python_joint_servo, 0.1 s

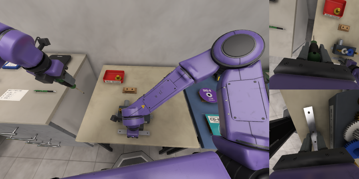R joints 123 14 57 133 85 62 10, 275 -27 15, 0 0 -100, 98 -20 0, 22. L joints 153 60 51 119 83 94 11, 460 235 254, 30 -7 -95, -20 -98 0, 35. Torso joints 666. Base. Head -8 52. Camera 125 -11 575, 61 -9 -79, -15 -99 0
right.servo_j([2.143, 0.251, 0.999, 2.321, 1.478, 1.075, 0.178])
right.gripper.move(0.022)
left.servo_j([2.668, 1.049, 0.886, 2.083, 1.452, 1.643, 0.188])
left.gripper.move(0.035)
torso.move(0.666)
base.move(0.000, 0.000, 0.000)
head.move(-0.146, 0.908)

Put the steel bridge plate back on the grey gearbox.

right.servo_j([2.199, 0.315, 1.047, 2.311, 1.564, 1.147, 0.057])
right.gripper.move(0.000)
left.servo_j([2.669, 1.049, 0.887, 2.084, 1.452, 1.643, 0.189])
left.gripper.move(0.025)
